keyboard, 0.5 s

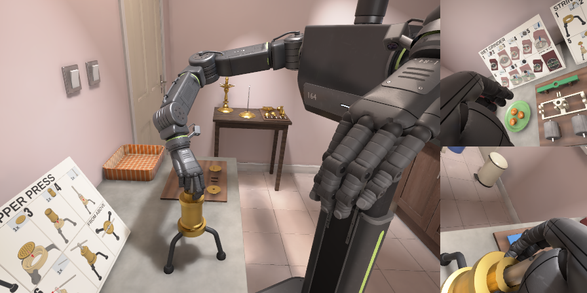R -59 385 583, -1 100 1, 57 1 -82, 33, tips 13 16 104, 20 61 105, 6 62 105, -8 34 51, -18 33 46. L 140 126 213, 0 100 0, 91 0 42, 81, tips 13 10 103, 18 -89 104, 3 -90 105, -11 -90 102, -24 -88 86. Base. Camera 599, 2 40 92, 100 -4 0

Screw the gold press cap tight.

R> s1 e33 x15 ring -1 1 -2 little 0 1 -2
